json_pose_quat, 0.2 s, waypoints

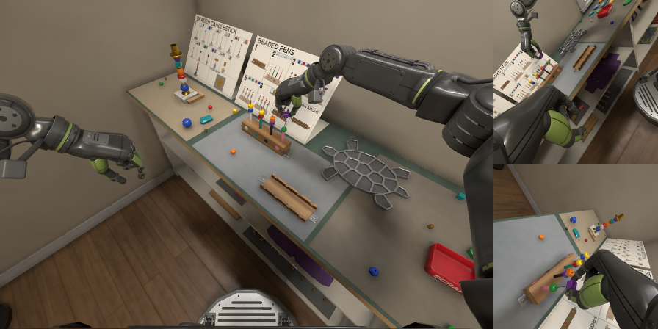R 653 -129 171, 20 -10 -97, 43 90 -1, 5, tips 16 32 125, 16 60 126, 6 44 68, -10 42 60, -21 40 55. L 383 280 179, 0 0 -100, -35 94 0, 14, tips 15 -27 124, 15 -67 126, 6 -44 74, -10 -40 66, -22 -39 60. Base. Head 0 50. Camera 100 1 567, 64 0 -77, 0 -100 0
{"right": {"position": [0.653, -0.129, 0.171], "rotation": [0.109, 0.217, 0.970, -0.027], "gripper": 0.005, "thumb": [0.016, 0.032, 0.125], "index": [0.016, 0.060, 0.126], "middle": [0.006, 0.044, 0.068], "ring": [-0.010, 0.042, 0.060], "little": [-0.021, 0.040, 0.055]}, "left": {"position": [0.383, 0.280, 0.179], "rotation": [0.002, -0.176, 0.984, 0.001], "gripper": 0.014, "thumb": [0.015, -0.027, 0.124], "index": [0.015, -0.067, 0.126], "middle": [0.006, -0.044, 0.074], "ring": [-0.010, -0.040, 0.066], "little": [-0.022, -0.039, 0.060]}, "base": [0.000, 0.000, 0.000], "head": [0.001, 0.874]}

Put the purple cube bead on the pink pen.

{"right": {"gripper": 0.000, "thumb": [0.016, 0.037, 0.124], "index": [0.017, 0.054, 0.125]}, "left": {"rotation": [0.002, -0.176, 0.984, 0.002], "gripper": 0.013, "thumb": [0.015, -0.026, 0.124], "index": [0.014, -0.067, 0.126], "middle": [0.006, -0.043, 0.073], "little": [-0.021, -0.039, 0.060]}}
